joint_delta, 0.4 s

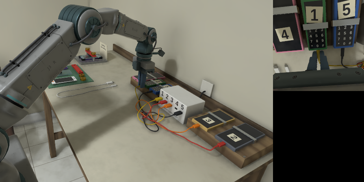R joints -16 50 0 58 0 72 23, 690 182 874, 0 0 -100, -12 -99 0, 8. Torso joints 401. Base. Camera 92 -486 1278, 58 68 -44, 78 -62 8

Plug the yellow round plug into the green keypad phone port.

R500496499505499494500492 B501500499
